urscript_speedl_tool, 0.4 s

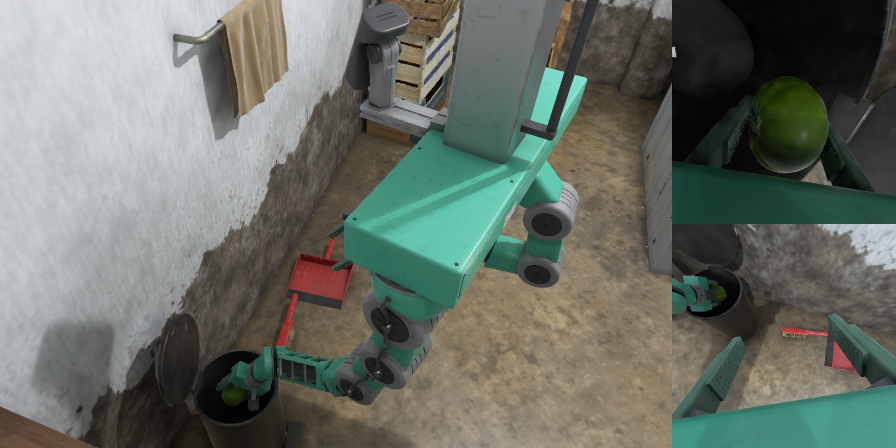R -19 1129 1046, -72 69 5, -12 -19 98, 104. L -332 1450 772, -62 79 6, -78 -62 8, 72. Base. Camera 1758, -1 70 72, 100 1 0

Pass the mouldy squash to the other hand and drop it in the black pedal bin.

speedl(in_tool([0.000, 0.000, 0.000, 0.00, 0.00, 0.00]), a=5) # right
rq_move(0) # right
speedl(in_tool([0.000, -0.002, 0.004, 0.00, 0.00, 0.00]), a=5) # left
rq_move(1) # left
set_base([0.000, 0.000, 0.000])
